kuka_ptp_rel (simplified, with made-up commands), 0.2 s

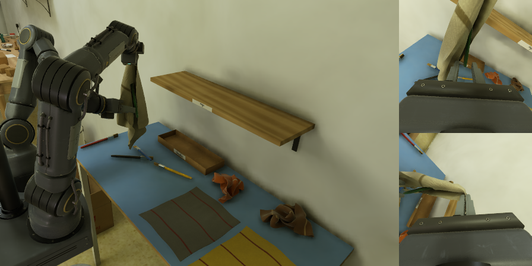R joints -30 8 9 86 -1 38 -108, 472 52 506, 57 68 -47, 30 36 88, 2. L joints -5 26 59 127 -100 82 134, 424 35 302, 90 10 -43, 25 -92 30, 29. Torso joints 522. Base. Camera -74 -911 784, 60 64 -48, 75 -66 6

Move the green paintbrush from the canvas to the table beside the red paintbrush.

R: PTP_REL {A1 -0.03, A2 -0.05, A3 0.00, A4 0.04, A5 -0.04, A6 0.00, A7 0.05}
R: GRIP(0.0)
L: PTP_REL {A1 0.89, A2 2.03, A3 -2.35, A4 -0.83, A5 -3.71, A6 -1.25, A7 0.42}
